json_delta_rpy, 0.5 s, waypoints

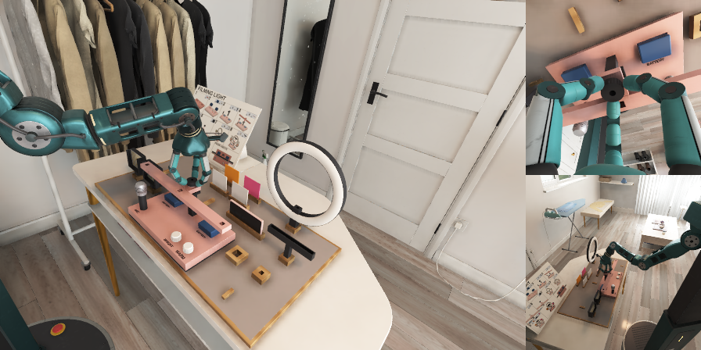R 410 388 168, 1 -1 -100, 23 -97 1, 29, tips 0 -22 151, 20 11 152, -20 12 152. Base. Camera 739 -209 595, -18 84 -51, 96 27 11

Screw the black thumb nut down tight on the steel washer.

{"arm": {"position": {"x": -0.9, "y": 0.1, "z": -0.5}, "rotation": {"roll": 0.4, "pitch": 0.6, "yaw": 45.4}, "grip": 0.00, "thumb": {"thumb_x": 0.0, "thumb_y": 16.6, "thumb_z": -7.7}, "index": {"index_x": -22.9, "index_y": -13.0, "index_z": -13.5}, "middle": {"middle_x": 22.7, "middle_y": -13.3, "middle_z": -13.5}}}
